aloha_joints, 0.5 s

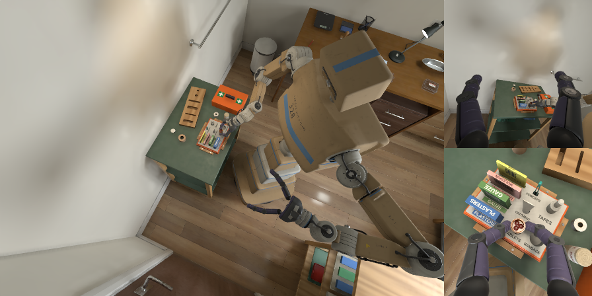R joints 13 30 -65 105 32 -69 134, 384 -214 870, 59 -7 -81, -12 -99 0, 21, tips 0 -19 146, 0 18 146. L joints 54 109 -63 142 10 13 -158, 358 258 1345, 65 -75 -7, -68 -63 37, 126, tips 0 75 146, 0 -74 147. Torso joints 647. Base. Camera 550 333 2075, -11 -34 -94, -97 22 4
[0.934, 1.901, -1.093, 2.475, 0.169, 0.231, -2.766, 1.00, 0.000, 0.075, 0.146, 0.000, -0.074, 0.147, 0.220, 0.530, -1.139, 1.826, 0.564, -1.199, 2.342, 0.16, 0.000, -0.019, 0.146, 0.000, 0.018, 0.146, 0.647, 0.000, 0.000, 0.000]

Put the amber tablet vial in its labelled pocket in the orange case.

[0.934, 1.901, -1.093, 2.475, 0.169, 0.231, -2.766, 1.00, 0.000, 0.075, 0.146, 0.000, -0.074, 0.147, 0.200, 0.515, -1.115, 1.793, 0.534, -1.172, 2.351, 0.05, 0.000, -0.011, 0.143, 0.000, 0.006, 0.142, 0.647, 0.000, 0.000, 0.000]
